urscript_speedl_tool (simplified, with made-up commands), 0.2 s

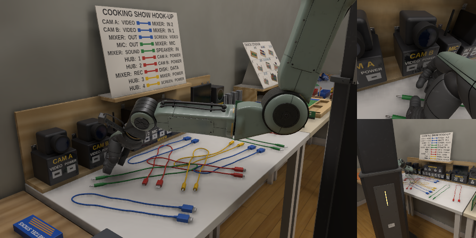R -228 399 830, -44 89 -14, -19 5 98, 9, tips 22 36 129, 23 77 131, 8 52 90, -13 48 80. Base. Camera 426, 0 27 96, 100 1 0

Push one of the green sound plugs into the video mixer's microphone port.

speedl(in_tool([0.007, -0.003, 0.050, 0.00, 0.00, 0.00]), a=5)
rq_move(234)
set_thumb([0.000, 0.000, 0.000])
set_index([0.000, 0.000, 0.000])
set_middle([0.000, 0.000, 0.000])
set_ring([0.000, 0.000, 0.000])
set_base([0.000, 0.000, 0.00])
